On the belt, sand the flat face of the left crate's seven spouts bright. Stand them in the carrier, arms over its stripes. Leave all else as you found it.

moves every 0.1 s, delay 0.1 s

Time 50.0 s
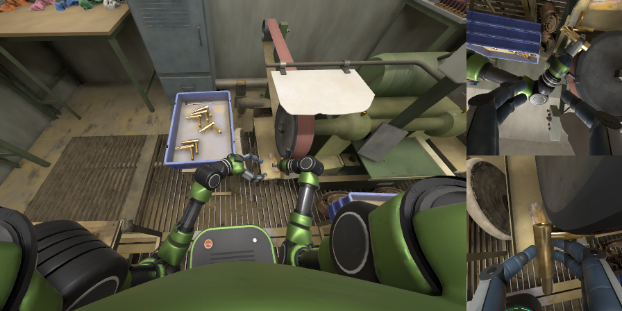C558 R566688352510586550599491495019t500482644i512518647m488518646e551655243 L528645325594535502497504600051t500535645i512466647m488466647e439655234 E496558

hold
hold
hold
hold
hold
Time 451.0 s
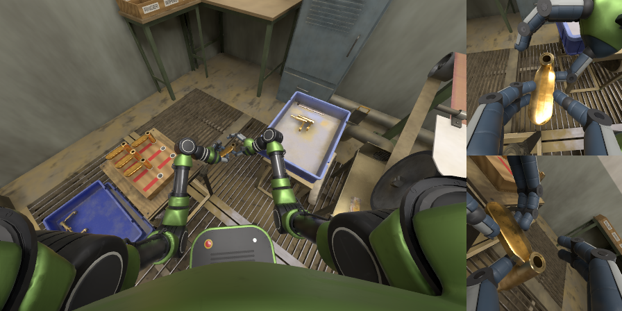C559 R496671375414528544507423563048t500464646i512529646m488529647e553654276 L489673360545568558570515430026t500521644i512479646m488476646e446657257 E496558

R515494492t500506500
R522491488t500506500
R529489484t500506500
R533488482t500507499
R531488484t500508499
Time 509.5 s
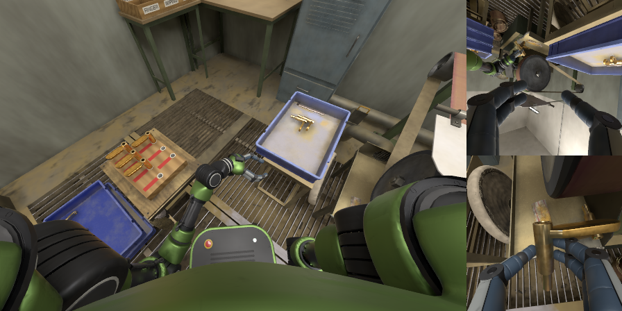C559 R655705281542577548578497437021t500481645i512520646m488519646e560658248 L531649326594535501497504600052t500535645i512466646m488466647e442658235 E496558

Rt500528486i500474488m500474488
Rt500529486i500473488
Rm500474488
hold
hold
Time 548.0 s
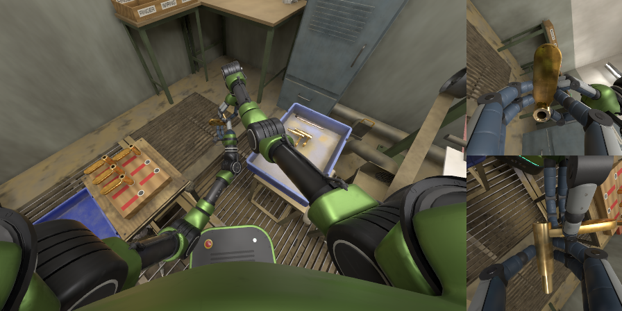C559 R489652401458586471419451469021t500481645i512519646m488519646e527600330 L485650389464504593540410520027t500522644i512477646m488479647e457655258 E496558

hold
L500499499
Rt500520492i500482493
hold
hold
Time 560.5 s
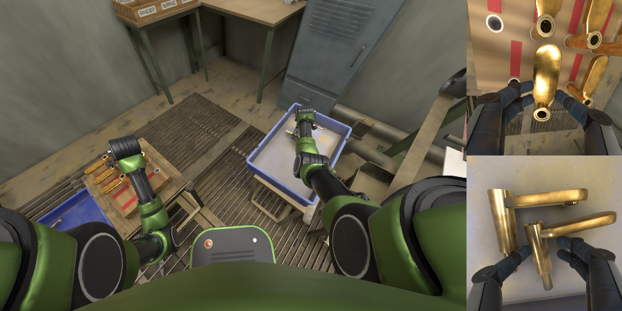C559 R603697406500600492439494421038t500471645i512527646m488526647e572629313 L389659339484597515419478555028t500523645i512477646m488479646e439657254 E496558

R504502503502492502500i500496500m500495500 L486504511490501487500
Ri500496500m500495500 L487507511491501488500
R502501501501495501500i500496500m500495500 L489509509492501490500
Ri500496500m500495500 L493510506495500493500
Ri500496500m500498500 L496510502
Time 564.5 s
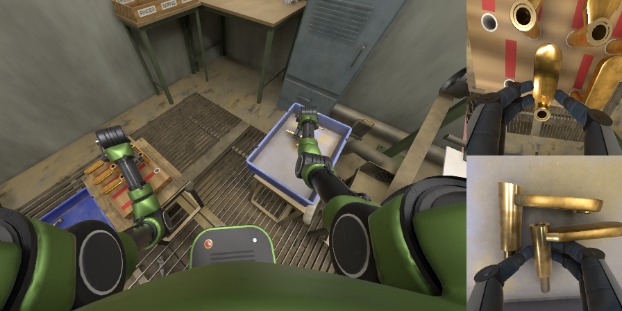C559 R602697410499600494447494415021t500477644i512515645m488515646e573627315 L382663343501600502417500556028t500523645i512477646m488479646e431652267 E496558

hold
hold
R500495499t500517494i500486495 L500499499t500486496i500512497m500512497
R500490500t500516495i500487496m500484494 Lt500497499i500503499m500503499
R500483500t500515495i500488496m500485494 Lt500501500i500499500m500499500
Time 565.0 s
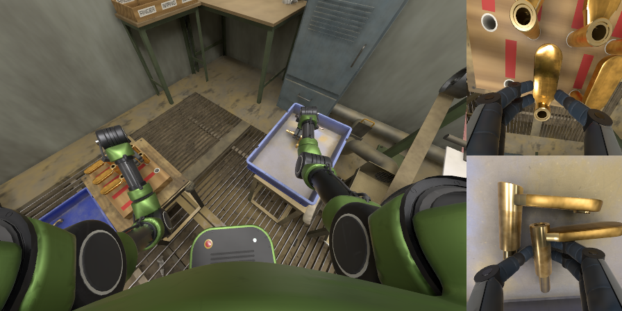C559 R602697410499600494447494415021t500477644i512515646m488515646e573627315 L382663343501600502417500555029t500524645i512477646m488479647e431652267 E496558

R500474500t500514496i500488496 Lt500502500i500498500m500498500
R501466499501502501500t500513496m500485494 Lt500503500i500497500m500497500
R503460499501505503500i500488495m500486494 L500499499t500505500i500495500m500493500
R506464497503509506500t500512496 L500496500t500509500i500491500m500490500
R508471496504512508500t500512497 L501491500t500507500i500493500
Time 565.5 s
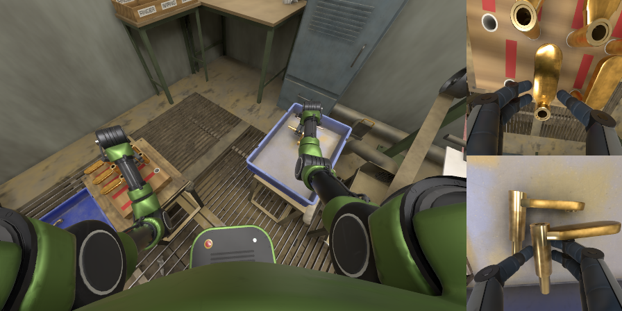C559 R603687410497600495445494417021t500477644i512516647m488515646e573628314 L382663343501600502417500556039t500529645i512472646m488473647e431652267 E496558

R509480494504515510500 L501482500m500495500
R509485494505516510500 L502473500
R510488494505517511500 L511465500502502498500
R510490494505517511500i500489496m500487495 L523461499504504495500
R511491494505517511500 L541467498507507491500
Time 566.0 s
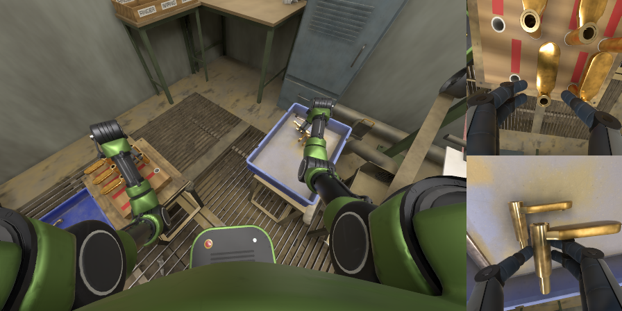C559 R606680409484599504431491428021t500477644i512516646m488515646e576630312 L384655344502600503417500556051t500535645i512466646m488467647e429651270 E496558

R512491494505517511500 L556476497509509488500
R511491494505517511500 L566486496510511486500
R512490494505517511500 L570493495510512485500
R512490494505517511500 L572497493509513485500
R512490495505517511500 L572499491509513485500
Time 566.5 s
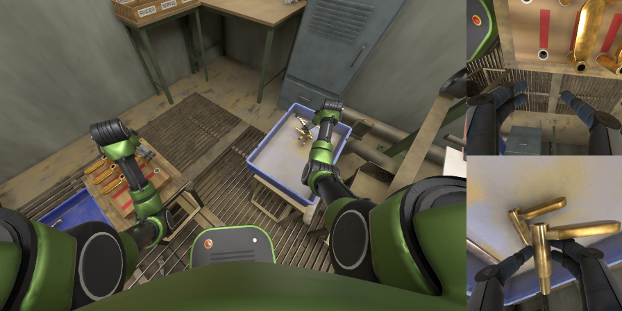C559 R610677407472595515418485445021t500477644i512516647m488515646e579631309 L406647344518597514425504566051t500535645i512466646m488467647e433652268 E496558

R512490495505517510500 L573500490509513485500
R513490495505516510500 L572501489509512485500
R513490494505517510500 L572502488508512484500
R513489494505517511500 L572503487507512484500
R513489494505517511500 L572503487507512484500
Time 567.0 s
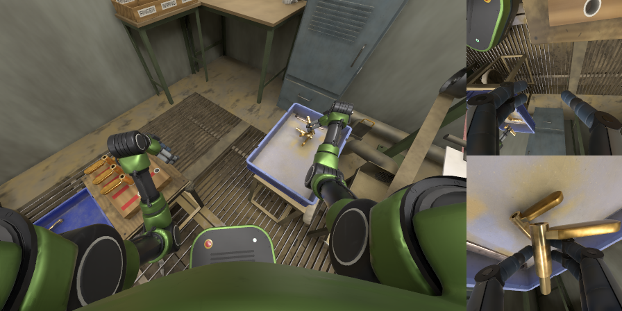C558 R615673403464589529410476464021t500477644i512516647m488515646e582631303 L434646340538590520439508579051t500535645i512466646m488467647e439654257 E496558

R514488494506517510500 L572503487507512484500
R514488494506517510500 L572503487507512483500
R514487493505517510500 L572503487507512483500
R513486493505517511500 L572503488507512483500
R512485493505517511500 L572503488507512483500
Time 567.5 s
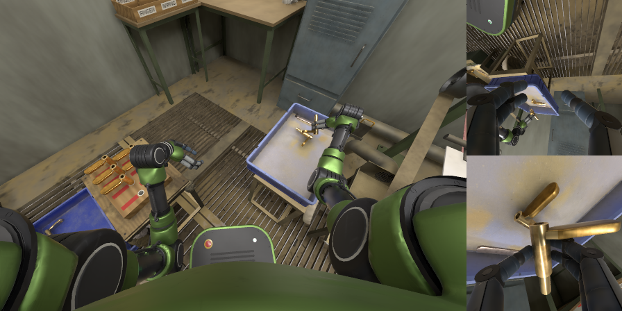C558 R621669401461581544408465483021t500477644i512515646m488515646e584633300 L462647335559579519455512588051t500535645i512466646m488467647e444656244 E496558

R511485493505517511500 L572503489506512482500
R510485493505517511500 L572502489506512482500
R510485493505517511500 L572501489507513482500
R510485493506517511500 L572501488507513482500
R510485494506517511500 L572501488508513483500
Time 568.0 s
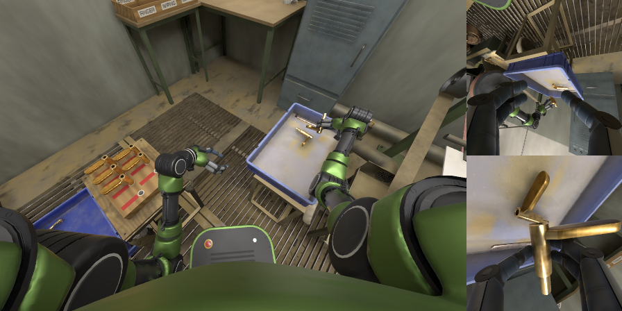C558 R625664399462572558412453501021t500476644i512515646m488515646e586635296 L491647332577562514473512595051t500535645i512466646m488467647e444656235 E496558

R510487493506517511500 L572501487507512483500
R511487493505517511500 L572501486507512483500
R512488493505516510500 L570501486507511483500
R511488493505514509500 L563501486507510485500
R510490494504512508500 L552501487506508487500
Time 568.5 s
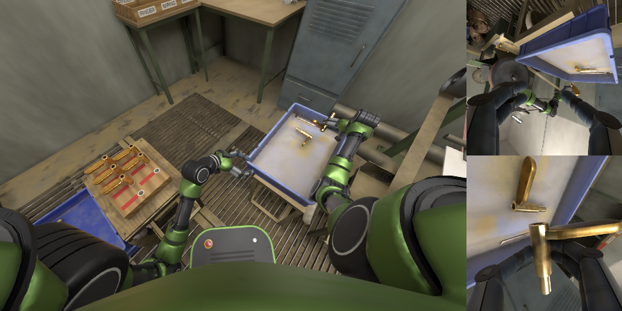C558 R629660398467562571421440516021t500476644i512515646m488514646e586637293 L519647327590544505491507599051t500535645i512466646m488467647e442656232 E496558

R506493495503508505500 L535500491504506491500
R503495497
hold
hold
hold
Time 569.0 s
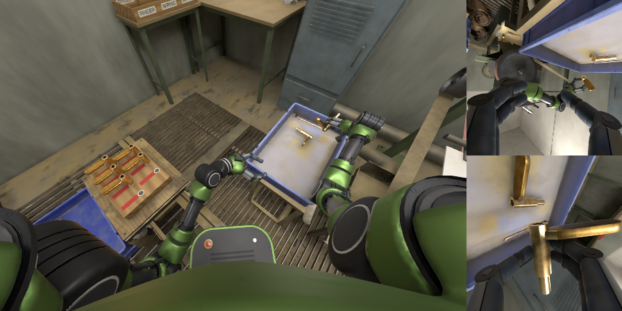C558 R632658397470558576426436521021t500476645i512515646m488514646e586638291 L530647324594535501498503600051t500535645i512466646m488467647e441656233 E496558

hold
hold
hold
R499497499
L498500500
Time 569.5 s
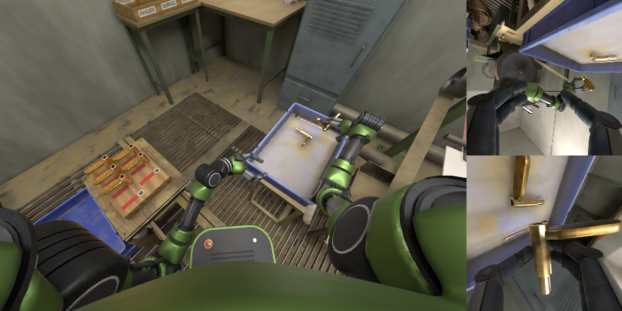C558 R632658397470558576426436520021t500476645i512515646m488514646e587638291 L530647324594535501498503600051t500535645i512466646m488467647e441656233 E496558

hold
hold
L499499499
R499497499
hold
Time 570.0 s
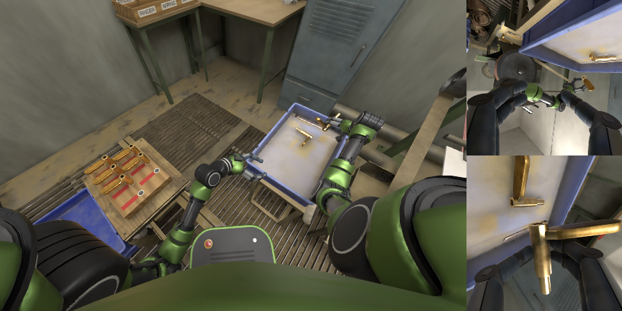C558 R632658397470558576426436520021t500476645i512515646m488514646e586638291 L530647324594535501498503600051t500535645i512466646m488467647e441656233 E496558

hold
B496503499
B487511498
B475522496
B464532494
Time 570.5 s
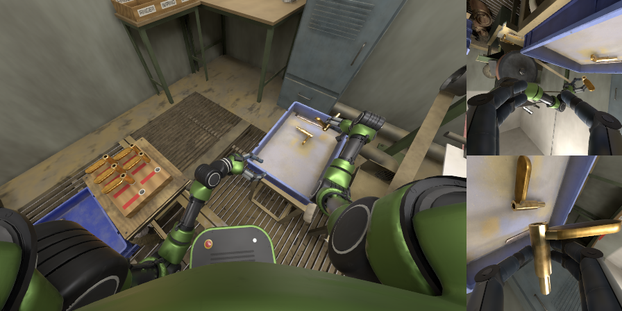C558 R629656396470558576427435521021t500476645i512515646m488514646e585635291 L528645324594535500498504600051t500535645i512466646m488467647e439653234 E496558

R497494497501501500500 B458537493
B457538493
B462534494
R501501501 B470526495
B482515497
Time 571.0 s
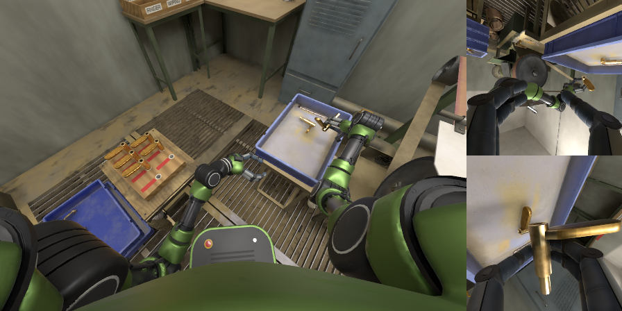C558 R635659396472558577427435521021t500476645i512515646m488514646e590640292 L533649324594535500499503600051t500535645i512466646m488467647e445657236 E496558

hold
hold
hold
hold
hold
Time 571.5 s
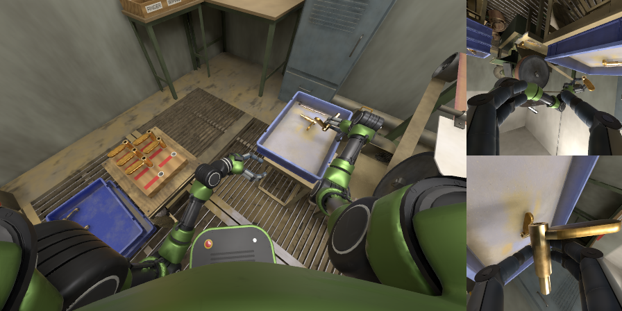C559 R631661399470558576427435521021t500476645i512515646m488514646e586641292 L530650326594535501497504600051t500535645i512466646m488467647e442658234 E496558

hold
hold
hold
hold
hold
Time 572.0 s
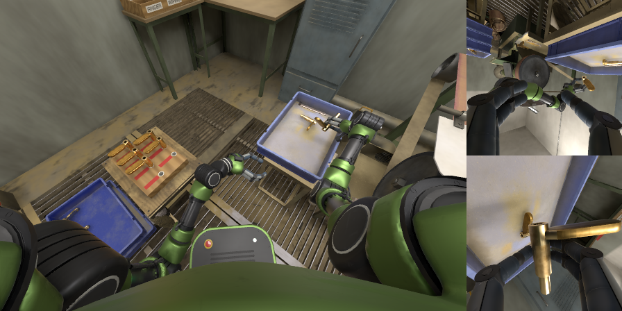C559 R631660399470558576427435521021t500476645i512515646m488514646e587641293 L530650326594535501497503600051t500535645i512466646m488467647e442658234 E496558

hold
hold
hold
hold
hold
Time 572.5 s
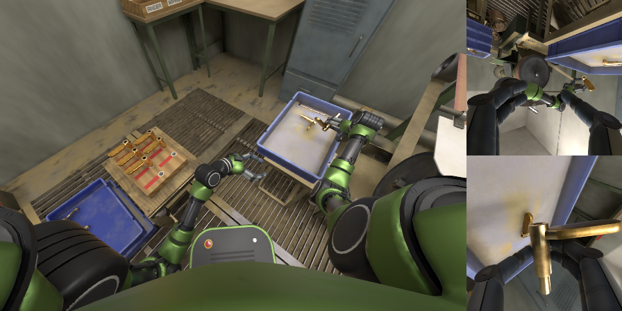C559 R631660399470558576427435520021t500476645i512515646m488514646e587641293 L530650326594535501497503600051t500535645i512466646m488467647e442658234 E496558

hold
hold
hold
hold
hold
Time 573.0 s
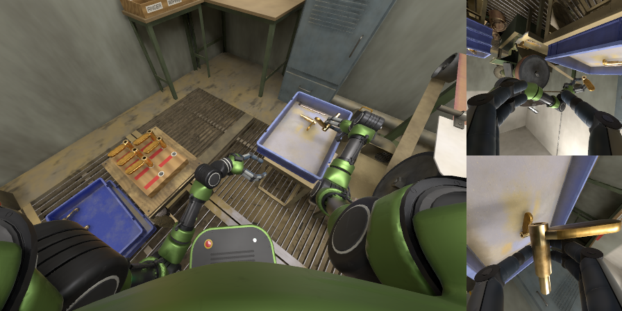C559 R631660399470558576427435520021t500476645i512515646m488514646e587641293 L530650326594535501497503600051t500535645i512466646m488467647e442658234 E496558

hold
hold
hold
hold
hold
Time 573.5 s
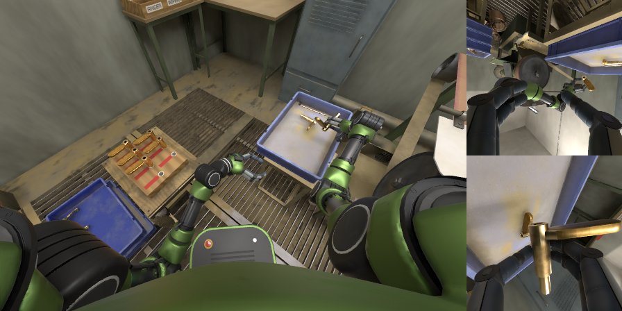C559 R631660399470558576427435520021t500476645i512515646m488514646e587641293 L530650326594535501497503600051t500535645i512466646m488467647e442658234 E496558

hold
hold
hold
hold
hold
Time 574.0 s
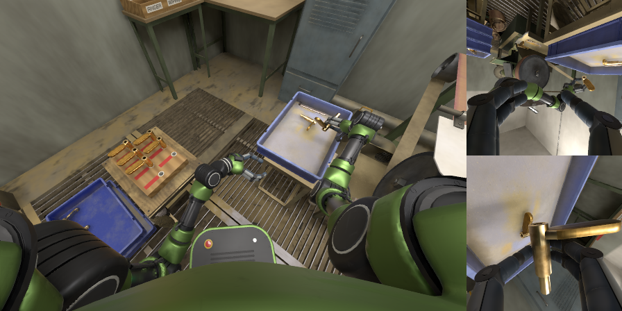C559 R631660399470558576427435520021t500476645i512515646m488514646e587641293 L530650326594535501497503600051t500535645i512466646m488467647e442658234 E496558

R495495492499504502500
R490493484499509503500
R486492474498516506500
R485492465498520507500
R488493459499523509500
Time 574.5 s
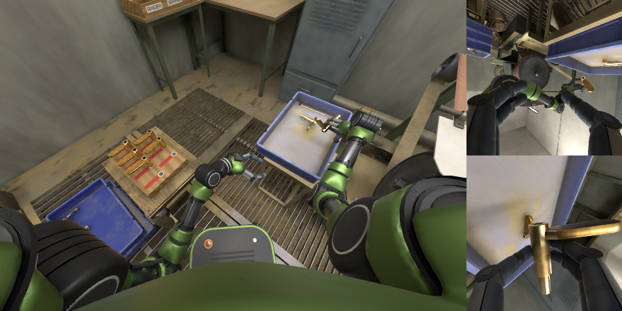C559 R629659395476558578431433529021t500476645i512515646m488514646e584643290 L530650326594535501497503600051t500535645i512466646m488467647e442658234 E496558

R491496455499524510500
R494498453500524511500
R497500452501524512500
R499502451501523512500
R501503450502523513500
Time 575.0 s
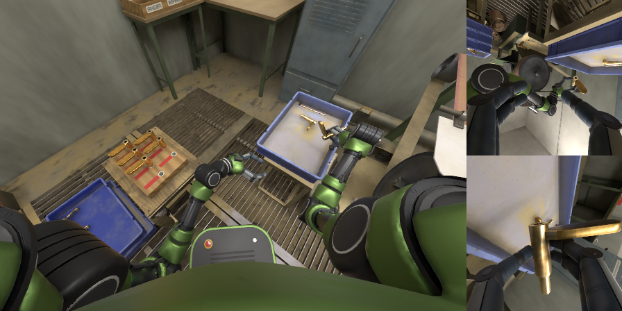C559 R627658378494556582453426548021t500476645i512515646m488514646e577651279 L530650326594535501497503600051t500535645i512466646m488467647e442658234 E496558

R502505449502523513500
R502506449502523514500
R502507450503523514500
R502508450503522514500
R502509451503522514500
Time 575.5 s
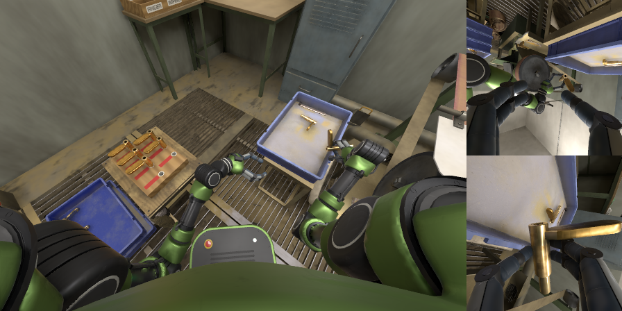C559 R628661359510554583483418555021t500476645i512515646m488514646e570655266 L530650326594535501497503600051t500535645i512466646m488467647e442658235 E496558

R502510451503522514500
R501510453503522515500
R500510453504521515500
R500510455504521515500
R499511456504521515500t500514495i500491496m500489496
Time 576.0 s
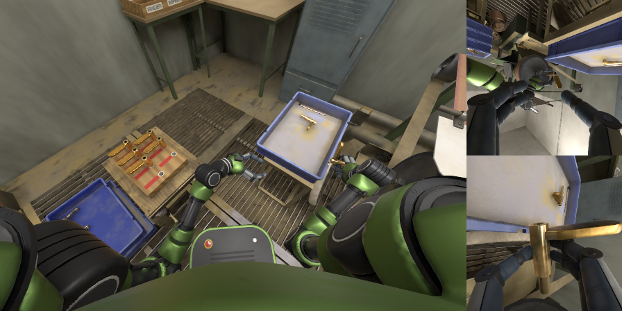C559 R629666341524554581515416552021t500476645i512515646m488514646e562658255 L530650326594535501497503600051t500535645i512466646m488467647e442658235 E496558

R498511458505521515500
R497511459505521516500
R497512461505521516500
R496512463506520516500
R496512465506520516500
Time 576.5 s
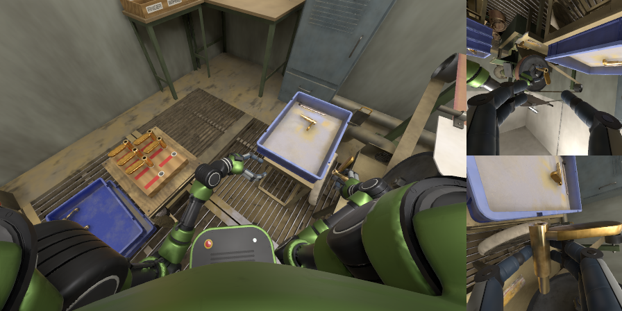C559 R629671325534556576545420539021t500476644i512515646m488514646e552658247 L530650326594535501497503600051t500535645i512466646m488467647e442658235 E496558

R496512467506520516500
R496512469506520516500
R496512470506520516500
R496513472507520515500
R496513474507520515500
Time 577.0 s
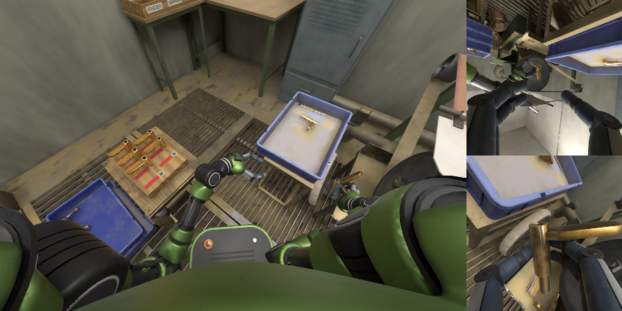C559 R628676313541558570569430517021t500476644i512515646m488514646e543657243 L530650326594535501497503600051t500535645i512466646m488467647e442658235 E496558

R496514476507520516500
R497514477507520516500
R498516479506520516500
R500517480506520516500
R501518482506519517500
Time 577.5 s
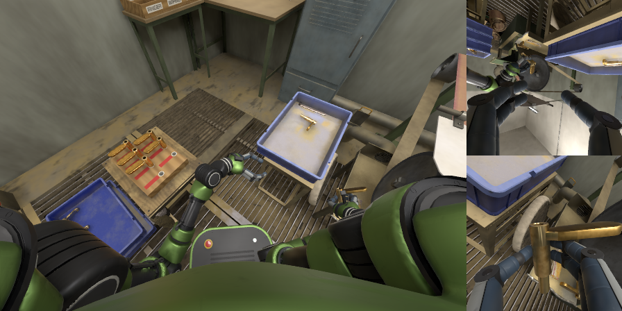C559 R628682304547562563584446491021t500476644i512515646m488514646e536656243 L530650326594535501497503600051t500535645i512466646m488467647e442658235 E496558

R502519483507519517500
R504521484507519517500
R506522485507519517500
R509524486506519517500
R511525487506519517500
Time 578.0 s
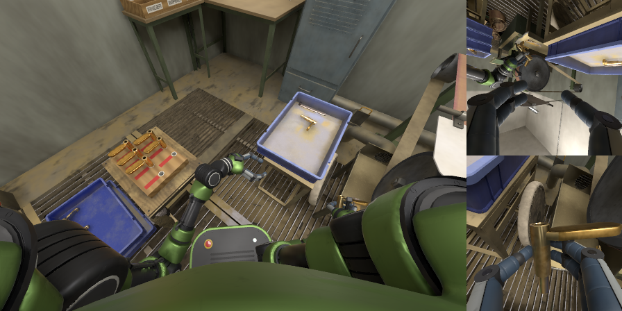C559 R629691298547567557588468465021t500476644i512515646m488514646e534656245 L530650326594535501497503600051t500535645i512466646m488467647e442658235 E496558

R515527487505519517500
R519529486505518517500
R528528483505517517500
R538525478504515515500
R545515473503511510500
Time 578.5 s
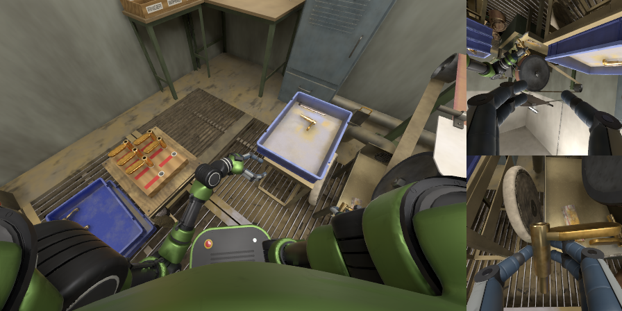C559 R636702293543574551582491443021t500476644i512516646m488514646e539657247 L530650326594535501497503600051t500535645i512466646m488467647e442658235 E496558

R547506470
R542499472
R534496476
R525496482499500500500
R519496486
